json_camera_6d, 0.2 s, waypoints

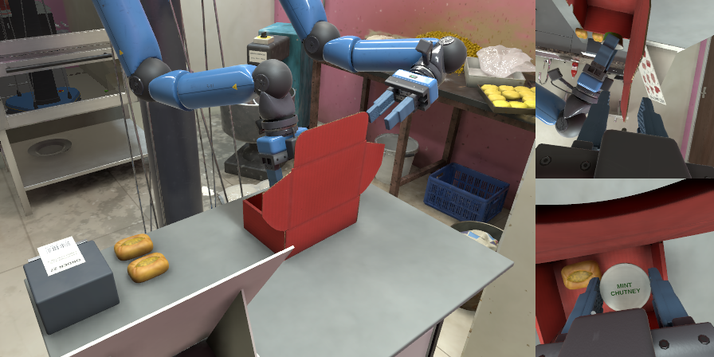R 50 28 857, 19 94 27, -79 31 -53, 56. L 230 -123 872, -72 64 -27, 61 40 -68, 36. Base. Camera 604, 0 -87 -50
{"right": {"position": [0.050, 0.028, 0.857], "rotation": [0.588, 0.109, -0.801, -0.786, 0.310, -0.535], "gripper": 0.056}, "left": {"position": [0.230, -0.123, 0.872], "rotation": [0.335, 0.652, 0.680, 0.611, 0.399, -0.683], "gripper": 0.036}, "base": [0.000, 0.000, 0.000]}

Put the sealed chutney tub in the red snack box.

{"right": {"position": [0.050, 0.028, 0.857], "rotation": [0.588, 0.110, -0.801, -0.786, 0.309, -0.535], "gripper": 0.051}, "left": {"position": [0.231, -0.123, 0.872], "rotation": [0.334, 0.652, 0.680, 0.611, 0.399, -0.683], "gripper": 0.036}, "base": [0.000, 0.000, 0.000]}
